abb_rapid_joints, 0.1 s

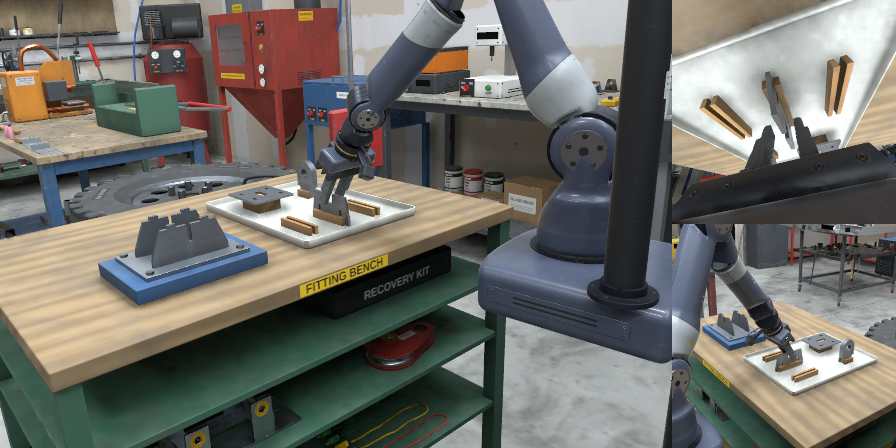R joints -15 35 102 -40 18 57, 555 86 59, 52 -6 -85, 12 99 0, 30. Torso joints 503. Base. Camera -311 961 393, 67 -68 -31, -72 -69 -5
MoveAbsJ [-14.7,34.6,102.1,-40.2,17.5,57.3], vmax, fine, tool0;
g_MoveTo 30.0;
Set_torso [503.4];
Set_base [0.0,0.0,0.0];

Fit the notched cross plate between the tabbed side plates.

MoveAbsJ [-14.2,37.1,101.0,-42.9,16.2,59.7], vmax, fine, tool0;
Set_base [0.0,-0.1,0.0];
